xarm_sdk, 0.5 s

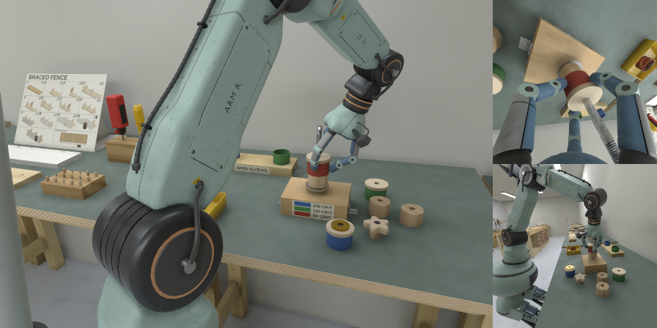R 457 -130 127, 0 39 -92, 0 92 39, 47, tips 0 -23 147, 31 16 148, -32 17 149. Base. Camera -312 -226 458, 86 33 -40, 34 -94 -5
arm.set_servo_cartesian([456.5, -130.1, 127.4, 157.0, -0.2, 180.0])
arm.set_gripper_position(281)
arm.move_thumb(0.0, -22.6, 146.5)
arm.move_index(31.4, 16.5, 148.2)
arm.move_middle(-31.9, 17.3, 148.6)
base.move(0.0, 0.0, 0.0)

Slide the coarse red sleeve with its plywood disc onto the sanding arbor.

arm.set_servo_cartesian([456.5, -130.2, 117.5, 156.9, -0.2, 179.9])
arm.set_gripper_position(194)
arm.move_thumb(0.0, -20.6, 145.9)
arm.move_index(23.2, 14.4, 146.3)
arm.move_middle(-23.3, 14.6, 147.0)
